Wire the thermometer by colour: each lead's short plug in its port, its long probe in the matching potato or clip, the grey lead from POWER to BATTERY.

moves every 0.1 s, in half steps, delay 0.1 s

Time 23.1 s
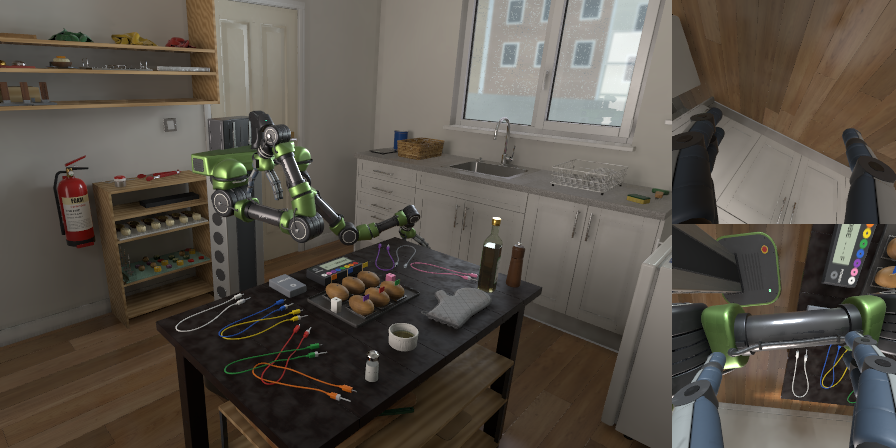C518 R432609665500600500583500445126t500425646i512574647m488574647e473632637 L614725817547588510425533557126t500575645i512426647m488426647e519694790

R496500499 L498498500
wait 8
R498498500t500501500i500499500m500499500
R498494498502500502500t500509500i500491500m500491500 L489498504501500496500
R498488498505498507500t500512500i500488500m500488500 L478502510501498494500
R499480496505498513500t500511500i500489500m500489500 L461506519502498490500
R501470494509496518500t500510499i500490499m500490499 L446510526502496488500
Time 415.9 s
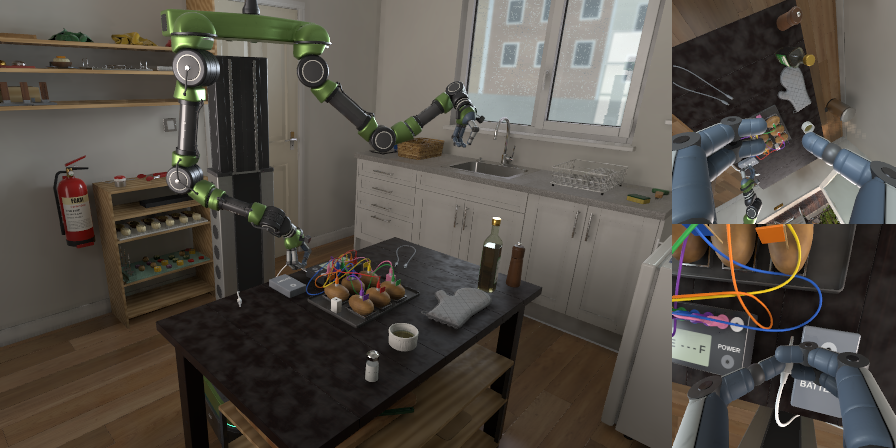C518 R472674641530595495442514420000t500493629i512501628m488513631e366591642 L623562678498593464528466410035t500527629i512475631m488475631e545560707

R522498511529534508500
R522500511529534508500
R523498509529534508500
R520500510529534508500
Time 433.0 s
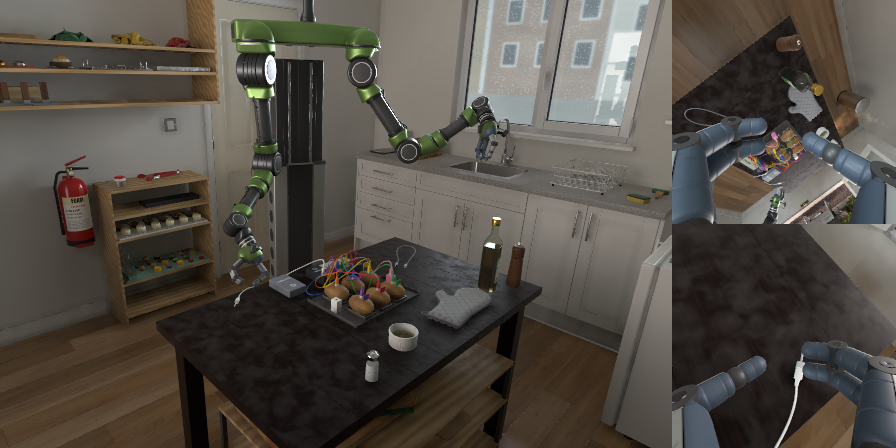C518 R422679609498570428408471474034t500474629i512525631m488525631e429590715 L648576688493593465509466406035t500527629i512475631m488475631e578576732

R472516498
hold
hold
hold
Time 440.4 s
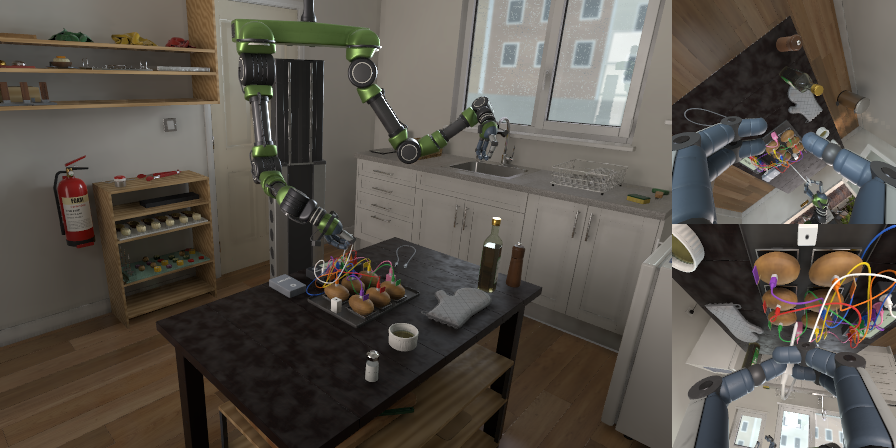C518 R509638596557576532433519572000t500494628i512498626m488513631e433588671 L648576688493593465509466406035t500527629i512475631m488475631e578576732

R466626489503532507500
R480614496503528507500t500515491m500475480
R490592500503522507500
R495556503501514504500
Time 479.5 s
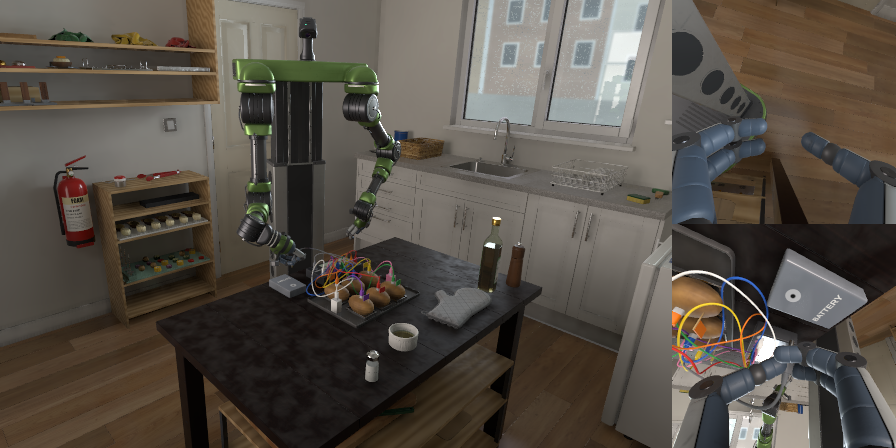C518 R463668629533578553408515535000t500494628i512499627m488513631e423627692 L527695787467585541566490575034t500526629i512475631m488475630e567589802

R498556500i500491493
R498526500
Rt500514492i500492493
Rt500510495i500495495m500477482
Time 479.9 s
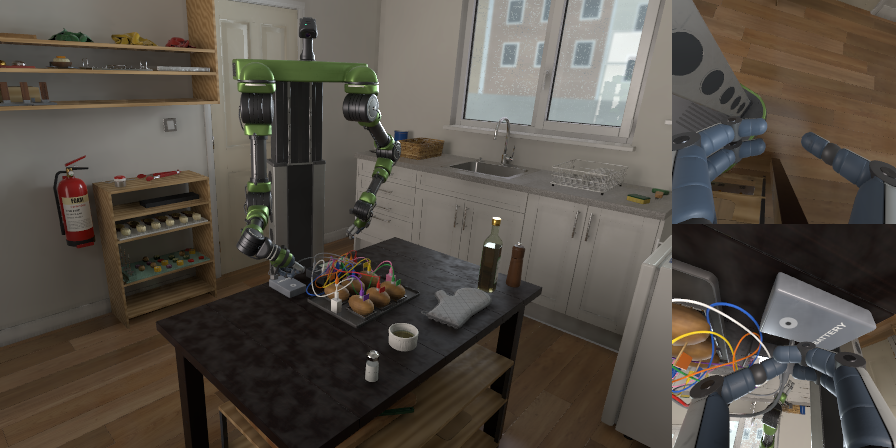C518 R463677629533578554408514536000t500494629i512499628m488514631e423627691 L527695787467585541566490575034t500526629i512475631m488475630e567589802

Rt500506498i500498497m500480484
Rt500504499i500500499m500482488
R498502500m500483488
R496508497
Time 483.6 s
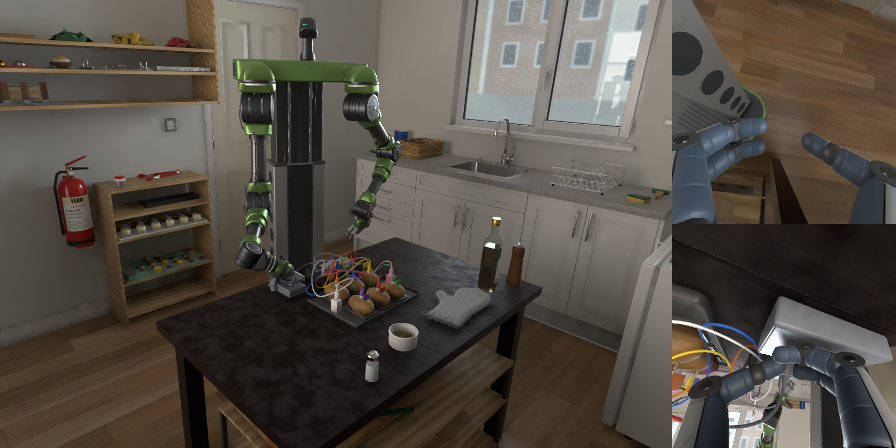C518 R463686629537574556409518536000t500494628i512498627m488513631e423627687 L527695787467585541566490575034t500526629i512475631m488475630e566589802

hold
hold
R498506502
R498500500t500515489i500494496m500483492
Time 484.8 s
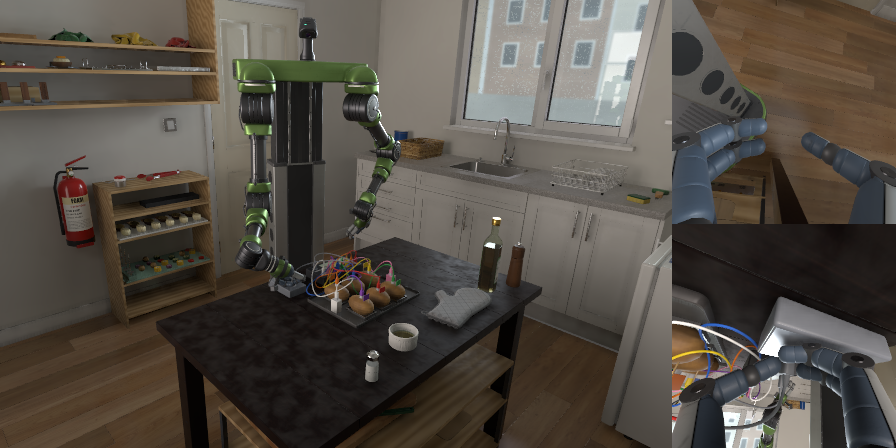C518 R463686629537574556409518536010t500486628i512506627m488520631e423627688 L527695787467585541566490575034t500526629i512475631m488475630e567589802

Ri500513504m500497500
R498500500t500495501i500515503m500500499
R491494494t500492501i500518503m500504500
R484486487i500519502m500505500
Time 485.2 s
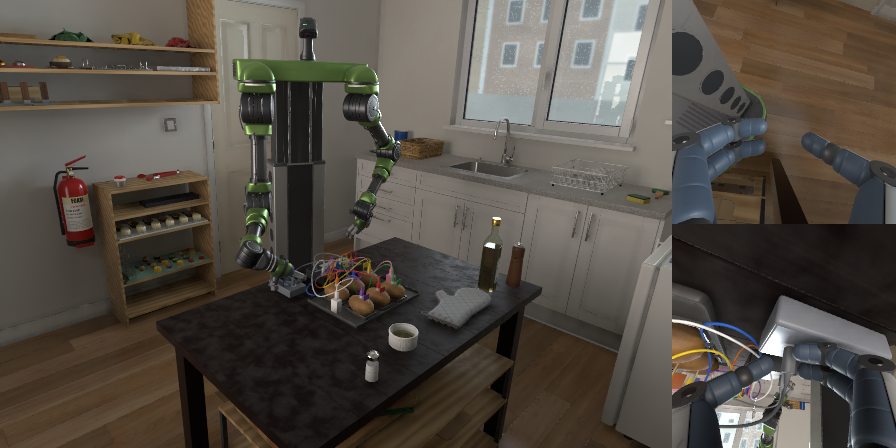C518 R463685629537574556409518536022t500480629i512518629m488520630e423627687 L527695787467585541566490575034t500526629i512475631m488475630e567589802

R474474476i500516502
R466462466i500505501
R456446454i500495500
R446434444i500491500
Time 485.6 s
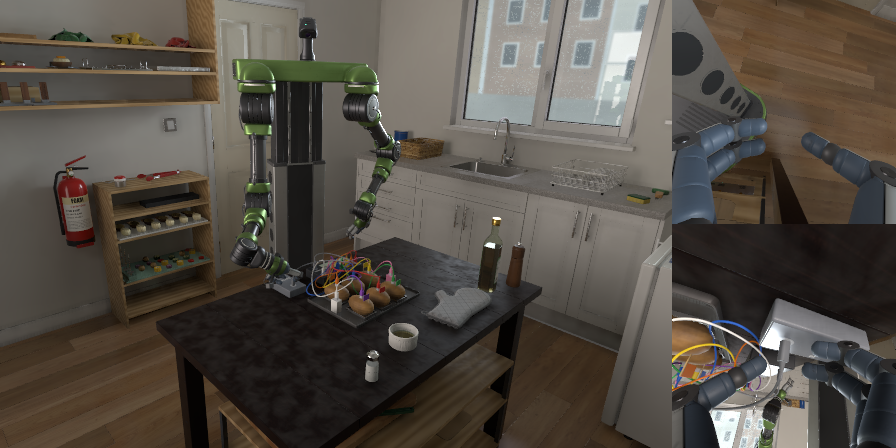C518 R459680624537574556409518537038t500474630i512534631m488525631e423627685 L527695787467585541566490575034t500526629i512475631m488475630e567589802

R438426436
R436424436t500494500i500501499m500505500
R443430441t500486509i500511508m500514509
R454444454t500479516i500516515m500517515
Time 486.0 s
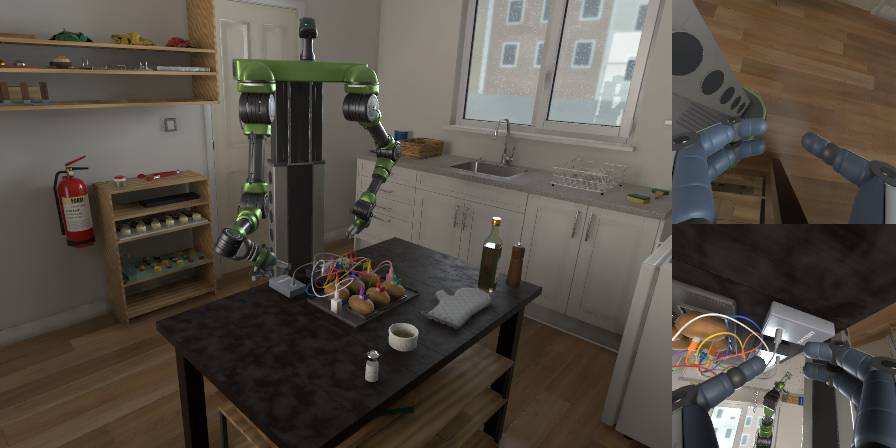C518 R449668613537574556409518537039t500471630i512528631m488527631e421625676 L527695787467585541566490575034t500526629i512475631m488475630e567589802

R471464472t500483514i500514513m500515513
Rt500489507i500508507m500509507
Rt500496502i500506503m500506503
hold
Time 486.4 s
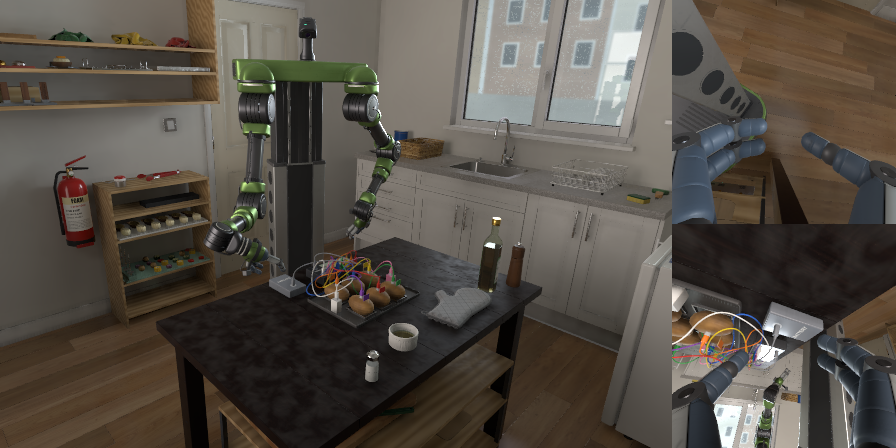C518 R444662608537574556409518537076t500452645i512545645m488545646e419623669 L527695787467585541566490575034t500526629i512475631m488475630e567589802

hold
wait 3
R502500502
hold
hold
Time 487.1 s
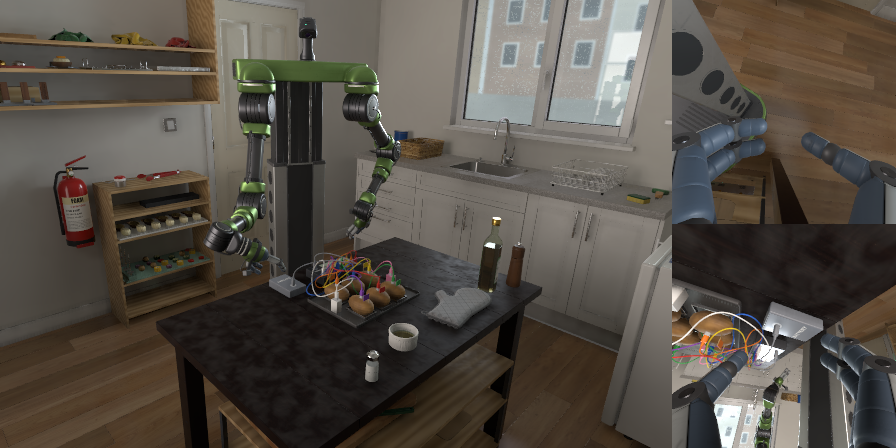C518 R444662608537574556409518536080t500451645i512548647m488548647e419623669 L527695787467585541566490575034t500526629i512475631m488475630e567589802

hold
hold
hold
hold
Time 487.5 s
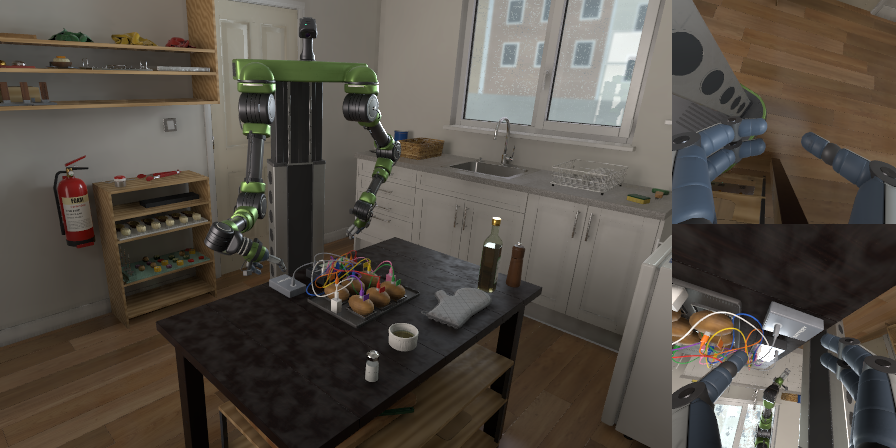C518 R444662608537574556409518536080t500451645i512548647m488548647e419623669 L527695787467585541566490575034t500526629i512475631m488475630e567589802

hold
hold
hold
hold
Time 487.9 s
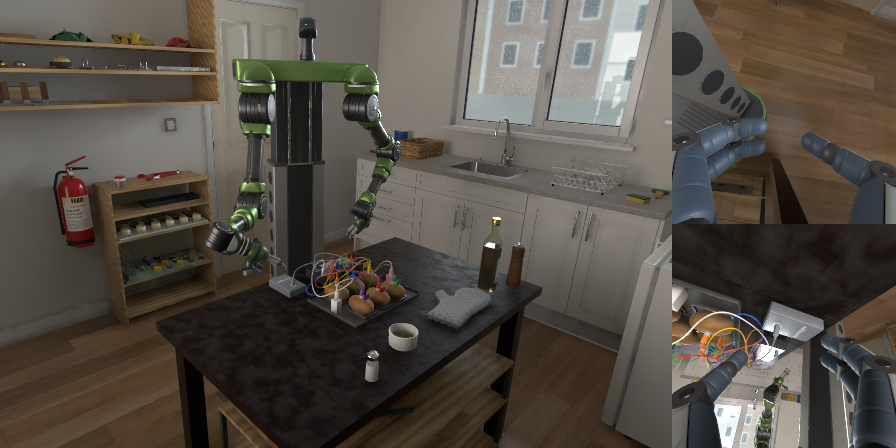C518 R444662609537574556409518536080t500451645i512548647m488548647e419623669 L527695787467585541566490575034t500526629i512475631m488475630e567589802

done
